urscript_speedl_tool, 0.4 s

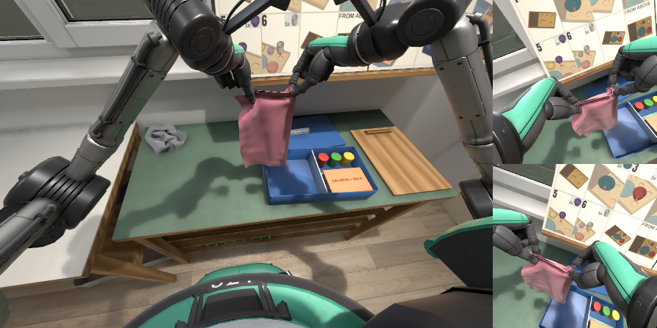R 108 218 359, -39 92 2, -11 -7 99, 0, tips 14 42 122, 19 54 124, 6 45 63, -10 43 56, -22 42 51. L 11 223 347, 37 92 9, 11 6 -99, 0, tips 16 -42 126, 18 -55 127, 6 -45 63, -11 -43 55, -22 -42 50. Base. Head -8 49. Camera 567, 1 81 59, 100 -1 0

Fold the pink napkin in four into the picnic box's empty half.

speedl(in_tool([-0.175, 0.038, -0.068, -0.11, 0.00, 0.01]), a=5) # right
rq_move(255) # right
set_thumb([0.000, 0.000, 0.000]) # right
set_index([0.000, 0.000, 0.000]) # right
set_middle([0.000, 0.000, 0.000]) # right
set_ring([0.000, 0.000, 0.000]) # right
set_little([0.000, 0.000, 0.000]) # right
speedl(in_tool([0.172, -0.043, 0.069, 0.08, 0.01, 0.10]), a=5) # left
rq_move(255) # left
set_thumb([0.000, 0.000, 0.000]) # left
set_index([0.000, 0.000, 0.000]) # left
set_middle([0.000, 0.000, 0.000]) # left
set_ring([0.000, 0.000, 0.000]) # left
set_little([0.000, 0.000, 0.000]) # left
set_base([0.000, 0.000, 0.000])
set_head([0.00, 0.00])
